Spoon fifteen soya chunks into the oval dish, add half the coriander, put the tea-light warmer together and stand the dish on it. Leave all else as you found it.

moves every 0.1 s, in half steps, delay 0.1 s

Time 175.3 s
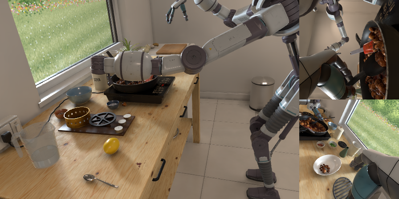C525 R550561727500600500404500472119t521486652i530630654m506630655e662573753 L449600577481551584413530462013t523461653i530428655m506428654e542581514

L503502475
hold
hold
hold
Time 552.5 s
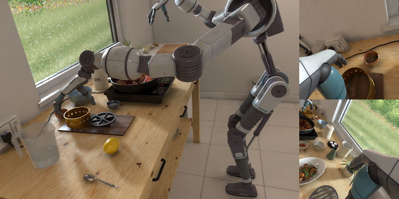C525 R514561741500600500404500471119t521486652i530630654m506630655e626573767 L397625508500600500593500537119t521525646i530360647m506359648e531573479

L501536501
L501522499
hold
hold
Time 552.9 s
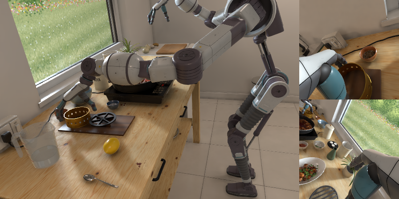C525 R514561741500600500404500471119t521486652i530630654m506630655e626573767 L397632508500600500593500537119t521525646i530360647m506359648e531575479

hold
hold
hold
hold
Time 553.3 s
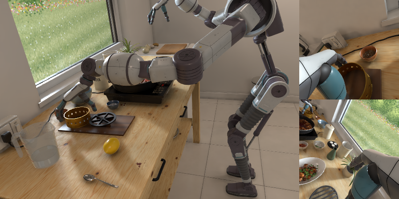C525 R514561741500600500404500471119t521486652i530630654m506630655e626573767 L397632508500600500593500537119t521525646i530360647m506359648e531575479

hold
Lt500498501i500502501m500502501
Lt500495503i500505503m500505503
Lt500495503m500505503
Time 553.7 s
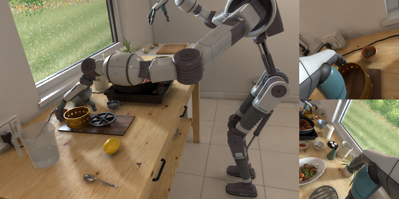C525 R514561741500600500404500471119t521486652i530630654m506630655e626573767 L397632508500600500593500537119t521524646i530361648m506360649e531575479

Li500505503m500505503
Lt500495503i500505503m500505503
Li501500500m500505503
Lt500495502i500499499m500505502
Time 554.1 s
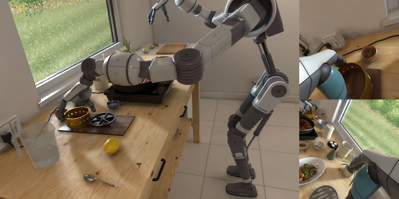C525 R514561741500600500404500471119t521486652i530630654m506630655e626573767 L397632508500600500593500537119t521518650i530365651m506367653e531575479

Lt500494502i500499499m500505501
Lt500495502m500505501
Lm500499500
Lt500499500i500502500m500502500
